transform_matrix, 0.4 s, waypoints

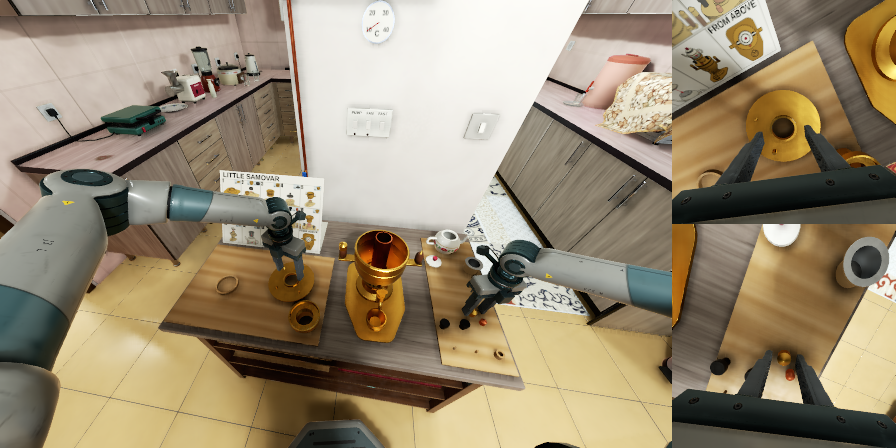R 460 -455 833, 0 1 -100, 7 -100 -1, 43. L 603 134 872, 0 0 -100, -51 -86 0, 74. Camera 139 -5 1521, 73 -3 -68, -4 -100 0
right matrix: 0.997 0.073 -0.003 0.460 0.073 -0.997 0.007 -0.455 -0.003 -0.007 -1.000 0.833; gripper: 0.043
left matrix: 0.863 -0.506 0.000 0.603 -0.506 -0.863 -0.001 0.134 0.001 0.000 -1.000 0.872; gripper: 0.074

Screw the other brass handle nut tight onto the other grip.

right matrix: 0.997 0.073 0.003 0.460 0.073 -0.997 0.007 -0.455 0.003 -0.006 -1.000 0.825
left matrix: 0.863 -0.506 0.000 0.603 -0.506 -0.863 -0.001 0.134 0.001 0.001 -1.000 0.873
